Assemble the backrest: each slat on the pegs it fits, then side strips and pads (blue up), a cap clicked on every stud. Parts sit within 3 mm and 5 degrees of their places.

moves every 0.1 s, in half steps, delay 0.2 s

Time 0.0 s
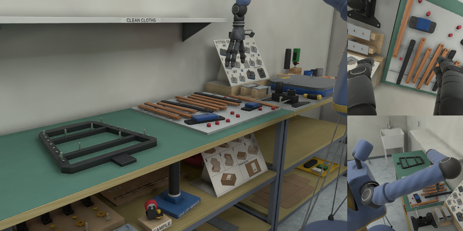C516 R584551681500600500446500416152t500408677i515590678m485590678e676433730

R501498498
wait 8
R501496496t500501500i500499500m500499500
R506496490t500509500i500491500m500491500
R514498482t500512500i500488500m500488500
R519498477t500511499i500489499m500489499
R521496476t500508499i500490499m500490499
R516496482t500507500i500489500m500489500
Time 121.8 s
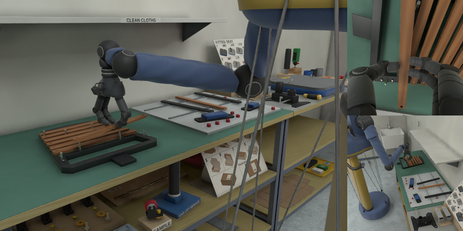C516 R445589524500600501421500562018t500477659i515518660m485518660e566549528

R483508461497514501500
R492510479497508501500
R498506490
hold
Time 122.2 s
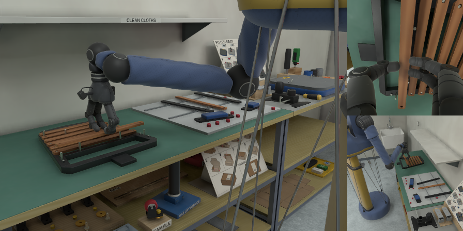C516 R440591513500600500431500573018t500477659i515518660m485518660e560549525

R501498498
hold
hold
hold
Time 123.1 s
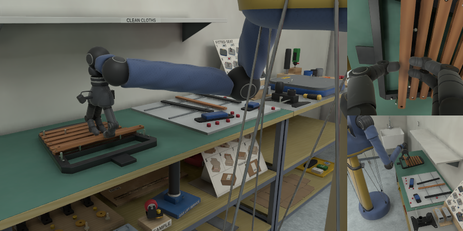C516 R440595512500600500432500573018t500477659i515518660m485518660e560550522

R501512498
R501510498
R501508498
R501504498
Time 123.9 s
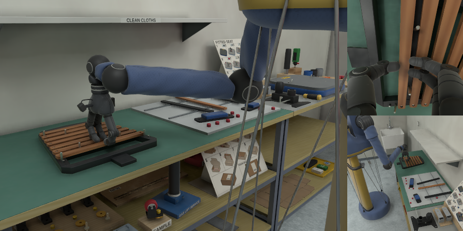C516 R440601512500600500432500573018t500477659i515518660m485518660e561552517

Rt500498500i500502500m500502500
Rt500497500i500503500m500503500
Rt500496500i500505500m500505500
Rt500496500i500508500m500508500
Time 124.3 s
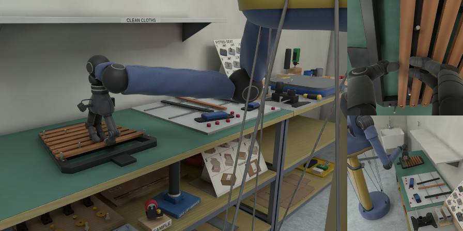C516 R440601512500600500432500573020t500476659i515518660m485518660e561552517

Rt500498499i500508500m500508500
R501500498i500508500m500507500
R501500498i500506501m500506501
Rt500501500
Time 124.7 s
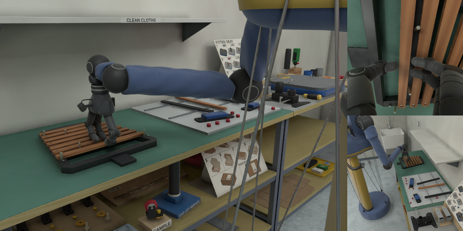C516 R440601512500600500432500573030t500472659i515525659m485525659e561552517

R501490498
R501476498
R506458505500498500500i500499500m500499500e496490533
R515444516500494500500i500497500m500497500e502488547
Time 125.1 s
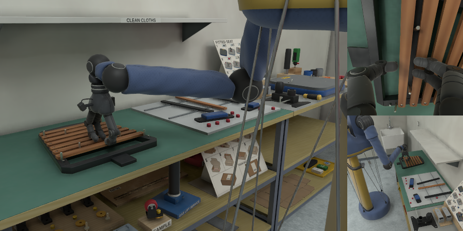C516 R440600512500600501432500573033t500473658i515529660m485529660e561551517

R531448534500488500500e520490542
R550464554498482499500e544496529
R562482570498476499500m500499500e559502516
R566494577500472500500i500499500m500499500
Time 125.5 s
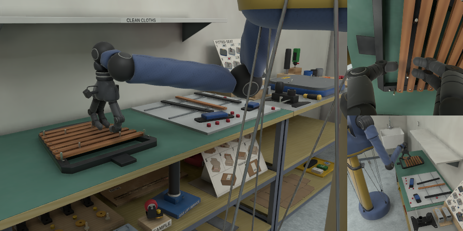C516 R445590519500600501427499568031t500473658i515527660m485527660e563549527

R568496577503472499500
R568498577503474499500
R567498579501474498500
R567500579501472498500e553500496
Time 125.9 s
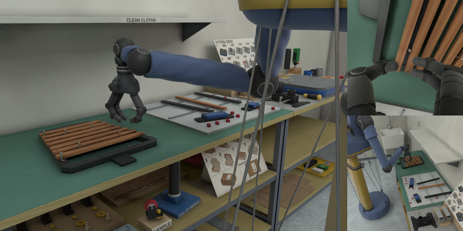C516 R460588536499600500415499552030t500473658i515526660m485526660e578550529

R567498579503472499500e551500495
R567498579503474499500e549500489
R568498577503474499500e542500486
R568498577503472499500e536500484
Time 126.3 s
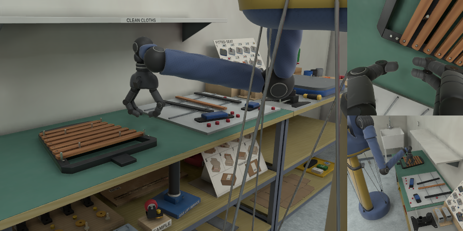C516 R474588554500600500406500533030t500473658i515526660m485526660e590550527

R568498577503472499500e530502483
R567498579503474499500e525502485
R567498579503474499500e518502484
R567498579503472499500e512502484
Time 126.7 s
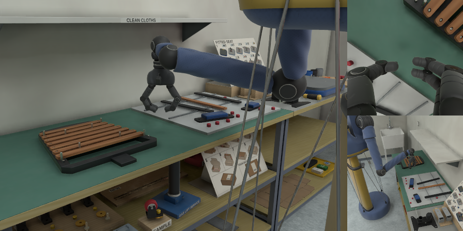C516 R489588572499600500401499512030t500473658i515526660m485526660e599551522

R568498577501472498500e507502485
R568498577501474498500e502502490
R567498579503474499500e497502492
R567498579503472499500e493504497
